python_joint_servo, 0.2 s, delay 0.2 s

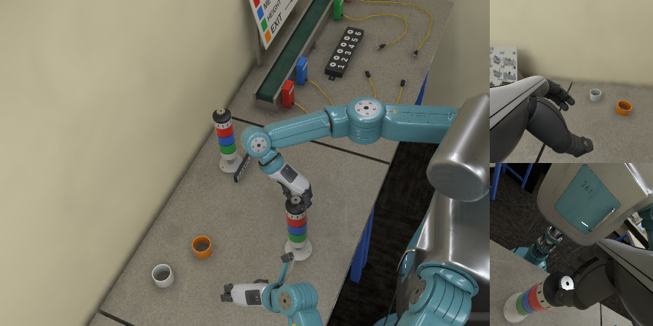R joints 93 -9 -86 34 118 -113 -120, 451 10 275, 0 1 -100, -99 17 0, 22, tips 16 26 124, 21 63 125, 4 63 125. L joints 25 65 -23 132 37 -71 98, 470 281 256, 33 -47 -82, -81 -58 0, 65, tips 15 -7 124, 21 -87 125, 4 -87 125. Torso joints 409. Base. Camera 85 775 1554, 34 -51 -79, -89 -44 -10
right.servo_j([1.628, -0.165, -1.495, 0.588, 2.063, -1.974, -2.091])
right.gripper.move(0.022)
right.move_thumb(0.016, 0.026, 0.124)
right.move_index(0.021, 0.063, 0.125)
right.move_middle(0.004, 0.063, 0.125)
left.servo_j([0.436, 1.143, -0.404, 2.307, 0.646, -1.243, 1.714])
left.gripper.move(0.065)
left.move_thumb(0.015, -0.007, 0.124)
left.move_index(0.021, -0.087, 0.125)
left.move_middle(0.004, -0.087, 0.125)
torso.move(0.409)
base.move(0.000, 0.000, 0.000)

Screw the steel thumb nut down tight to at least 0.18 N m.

right.servo_j([1.621, 0.162, -1.510, 1.096, 2.162, -1.487, -1.374])
right.gripper.move(0.006)
right.move_thumb(0.016, 0.033, 0.123)
right.move_index(0.021, 0.062, 0.125)
left.servo_j([0.431, 1.148, -0.401, 2.305, 0.649, -1.237, 1.714])
left.move_thumb(0.015, -0.006, 0.124)
